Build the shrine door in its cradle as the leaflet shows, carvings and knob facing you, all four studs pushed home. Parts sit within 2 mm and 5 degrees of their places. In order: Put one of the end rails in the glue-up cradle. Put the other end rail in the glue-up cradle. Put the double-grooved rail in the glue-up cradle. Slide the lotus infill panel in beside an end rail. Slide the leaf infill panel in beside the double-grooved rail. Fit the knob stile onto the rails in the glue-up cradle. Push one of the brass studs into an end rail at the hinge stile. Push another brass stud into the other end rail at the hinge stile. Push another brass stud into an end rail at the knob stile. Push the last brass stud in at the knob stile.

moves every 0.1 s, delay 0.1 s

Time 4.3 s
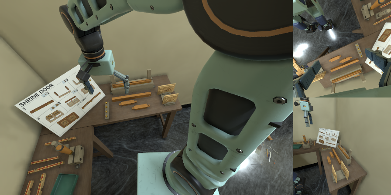C553 R458601331500600500400500497138e517501273

hold
B505501500
B518503500
B534506500
B543507500
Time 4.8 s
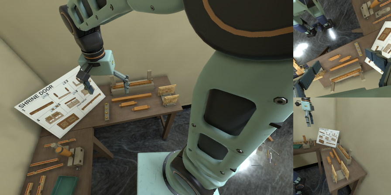C553 R458600331500600500400500497138e517501274

B543507500
B533506500
B516503500
hold
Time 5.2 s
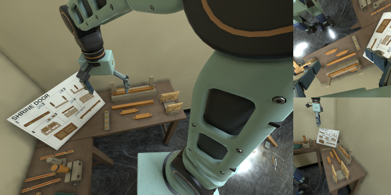C554 R458601330500600499400500497138e517501271

hold
hold
hold
hold
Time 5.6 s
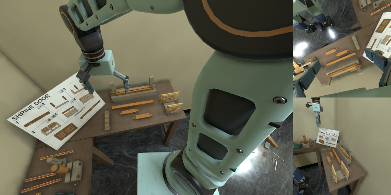C553 R458601331500600500400500497138e517501273

hold
R500506507499503501460
R501512516498507501460
R502520528497511502460
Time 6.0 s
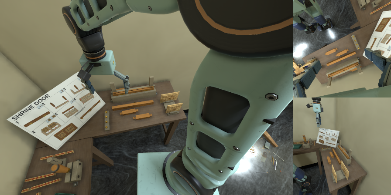C553 R458602333499600499400499500132e517501274

R503526536496514504460
R504529540496516505460
R505530541496517505460
R505529540496517504460
